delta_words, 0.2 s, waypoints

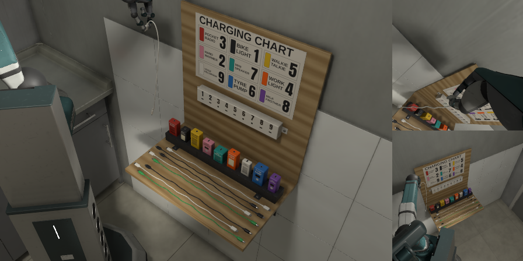R -169 617 1202, 17 97 -15, 72 -2 70, 0, tips 15 36 124, 16 59 125, 6 45 62. Base. Camera 1989, 0 67 74, 100 0 0

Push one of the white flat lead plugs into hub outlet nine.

R right 33 down 2 near 45 cw 7 close 1t502513496i503487495m500500500
